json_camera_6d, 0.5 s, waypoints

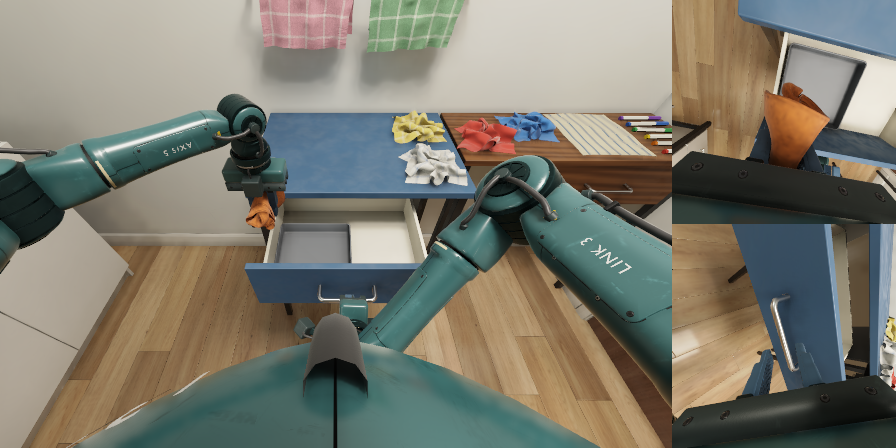R 28 178 585, -1 -9 100, 4 -100 -9, 32. L -152 -31 603, 0 67 74, 100 1 -1, 27. Base. Head 0 48. Camera 665, 0 -67 -74
{"right": {"position": [0.028, 0.178, 0.585], "rotation": [-0.999, -0.035, -0.009, 0.036, -0.995, -0.090], "gripper": 0.032}, "left": {"position": [-0.152, -0.031, 0.603], "rotation": [0.012, -0.745, 0.667, 1.000, 0.010, -0.007], "gripper": 0.027}, "base": [0.000, 0.000, 0.000], "head": [-0.002, 0.838]}

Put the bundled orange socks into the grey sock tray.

{"right": {"position": [0.090, 0.137, 0.524], "rotation": [-0.887, -0.446, 0.121, 0.463, -0.851, 0.248], "gripper": 0.032}, "left": {"position": [-0.152, -0.031, 0.603], "rotation": [0.011, -0.745, 0.667, 1.000, 0.010, -0.006], "gripper": 0.025}, "base": [0.000, 0.000, 0.000], "head": [-0.002, 0.837]}
